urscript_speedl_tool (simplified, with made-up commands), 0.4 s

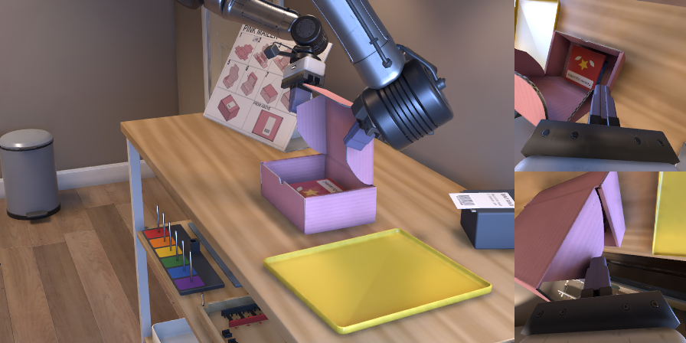R 180 460 1436, -51 81 29, 16 41 -90, 0. L 83 460 1681, -18 81 -56, -50 42 76, 0. Base. Camera 645, 0 34 94, 100 1 0

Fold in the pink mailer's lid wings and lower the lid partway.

right: speedl(in_tool([0.001, -0.028, 0.004, -0.13, -0.19, 0.08]), a=5)
right: rq_move(255)
left: speedl(in_tool([0.000, -0.028, 0.005, -0.13, 0.19, -0.08]), a=5)
left: rq_move(255)
set_base([0.000, 0.000, 0.000])
